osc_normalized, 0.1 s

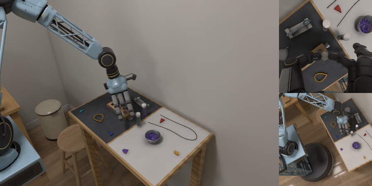R 649 -30 91, 15 -19 -97, -64 -77 5, 17, tips 0 -23 157, 30 95 177, 0 17 159, -30 98 176. Base. Camera 93 -757 766, 56 62 -55, 72 -70 -5

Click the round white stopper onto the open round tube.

[-0.002, 0.004, -0.013, 0.000, 0.000, 0.000, 0.97, 0.000, 0.000, 0.000, 0.000, 0.000, 0.000, 0.000, 0.000, 0.000, 0.000, 0.000, 0.000, 0.000, 0.000, 0.000]
